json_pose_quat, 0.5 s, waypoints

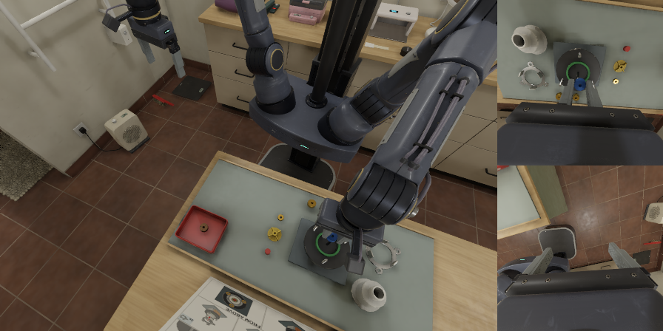R 381 -336 281, 0 0 -100, 0 -100 0, 110. L 502 262 138, 0 -1 -100, 19 -98 0, 22. Base. Camera 722 190 662, -43 -32 -84, -57 82 -2
{"right": {"position": [0.381, -0.336, 0.281], "rotation": [0.000, -1.000, 0.001, 0.001], "gripper": 0.110}, "left": {"position": [0.502, 0.262, 0.138], "rotation": [0.003, 0.995, 0.096, -0.001], "gripper": 0.022}, "base": [0.000, 0.000, 0.000]}

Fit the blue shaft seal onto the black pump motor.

{"right": {"position": [0.381, -0.337, 0.280]}, "left": {"position": [0.505, 0.268, 0.131], "rotation": [0.001, 0.995, 0.096, 0.000], "gripper": 0.018}}
